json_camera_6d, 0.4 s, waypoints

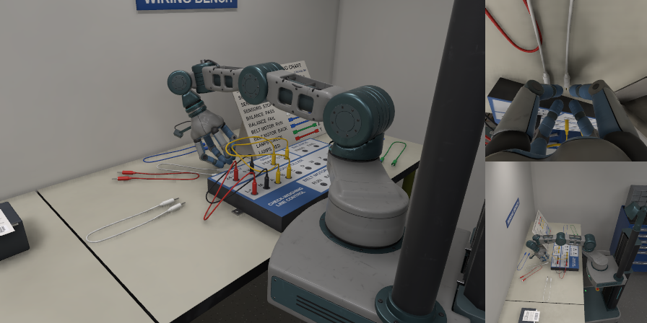R -52 -7 1127, 48 84 23, 77 -54 34, 23, tips 0 -21 157, 21 0 157, 0 21 157, -21 0 157. Base. Camera 1317, 0 -91 -41
{"arm": {"position": [-0.052, -0.007, 1.127], "rotation": [-0.414, -0.013, 0.910, 0.772, -0.536, 0.343], "gripper": 0.023, "thumb": [0.000, -0.021, 0.157], "index": [0.021, 0.000, 0.157], "middle": [0.000, 0.021, 0.157], "ring": [-0.021, 0.000, 0.157]}, "base": [0.000, 0.000, 0.000]}

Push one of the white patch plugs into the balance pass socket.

{"arm": {"position": [-0.052, 0.014, 1.137], "rotation": [-0.416, -0.016, 0.909, 0.772, -0.534, 0.344], "gripper": 0.023, "thumb": [0.000, -0.021, 0.157], "index": [0.021, 0.000, 0.157], "middle": [0.000, 0.021, 0.157], "ring": [-0.021, 0.000, 0.157]}, "base": [0.000, 0.000, 0.000]}
